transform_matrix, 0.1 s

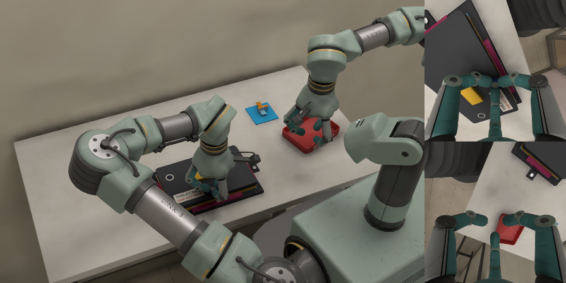R 366 -151 122, 0 0 -100, 99 -16 0, 30, tips 0 -23 133, 20 11 132, -20 11 132. L 402 100 39, 0 0 -100, -99 11 0, 12, tips 0 14 132, 12 -7 132, -12 -7 132. Base. Camera -311 568 1081, 58 -38 -72, -53 -85 1
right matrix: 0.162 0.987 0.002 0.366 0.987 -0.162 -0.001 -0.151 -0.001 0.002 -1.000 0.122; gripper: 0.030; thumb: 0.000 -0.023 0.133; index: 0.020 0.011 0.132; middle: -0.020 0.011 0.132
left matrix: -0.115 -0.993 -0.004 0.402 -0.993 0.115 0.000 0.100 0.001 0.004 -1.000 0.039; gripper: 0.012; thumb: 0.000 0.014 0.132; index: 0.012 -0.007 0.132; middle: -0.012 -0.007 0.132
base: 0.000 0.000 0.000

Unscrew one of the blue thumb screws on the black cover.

right matrix: 0.164 0.986 0.002 0.366 0.986 -0.164 -0.002 -0.151 -0.002 0.002 -1.000 0.122
left matrix: 0.445 -0.896 -0.004 0.402 -0.896 -0.445 -0.002 0.100 0.000 0.005 -1.000 0.038; gripper: 0.000; thumb: 0.000 0.006 0.127; index: 0.000 0.000 0.124; middle: -0.002 -0.001 0.124
